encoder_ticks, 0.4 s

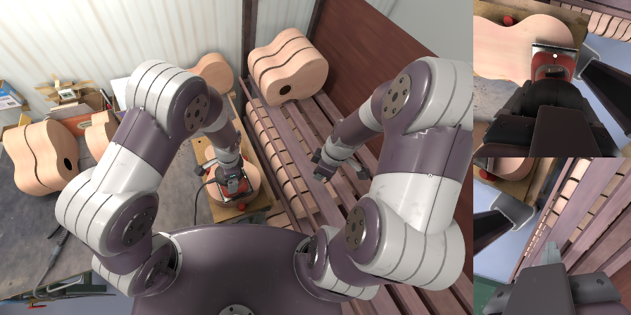R joints 14 3 39 115 0 23 -73, 333 -256 1019, 1 0 -100, 86 -50 1, 0. L joints -29 16 38 105 2 23 -44, 336 35 978, -4 0 -100, -94 -34 4, 80. Torso joints 800. Base. Camera 11 1 1660, 52 1 -86, 2 -100 0
2205,2078,2489,3359,2045,2309,1214,0,1724,2229,2477,3247,2076,2308,1549,80,800,0,0,2048

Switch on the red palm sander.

2206,2077,2489,3360,2046,2308,1212,0,1708,2244,2472,3227,2087,2310,1555,70,800,0,0,2048
